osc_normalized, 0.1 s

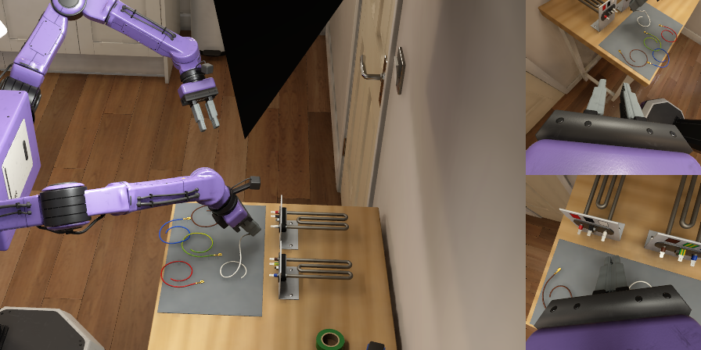R 704 -71 879, 52 25 -82, 44 -90 0, 2. L 570 265 945, 35 -66 -67, -88 -47 0, 28. Camera 729 -1536 2205, 0 78 -62, 100 3 3

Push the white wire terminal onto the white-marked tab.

[-0.006, 0.040, -0.005, 0.011, -0.018, -0.122, 1.00, 0.000, 0.000, 0.000, 0.000, 0.000, 0.000, 0.41]
